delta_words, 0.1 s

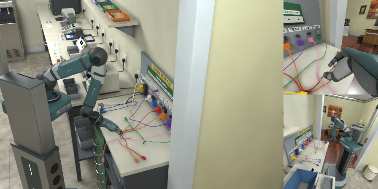R -132 1093 1469, 46 77 45, 69 1 -72, 12, tips 15 28 125, 15 66 126, 6 44 74. Base. Camera 2007, 0 50 87, 100 0 0

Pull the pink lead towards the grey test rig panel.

R left 14 down 20 near 1 tipright 1 close 1t499500500i500500500m500500500
